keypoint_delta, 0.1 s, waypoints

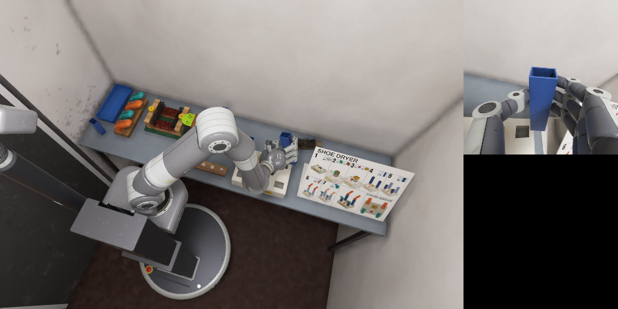R 233 1107 597, 54 35 77, 83 -39 -40, 38, tips 0 -30 175, 30 32 178, 0 31 178, -30 30 178. Base. Camera 1368, -1 90 44, 100 1 0

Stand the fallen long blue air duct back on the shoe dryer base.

R512522449475467518458491535t500524491i500484496m500486496r500487496 B500500499
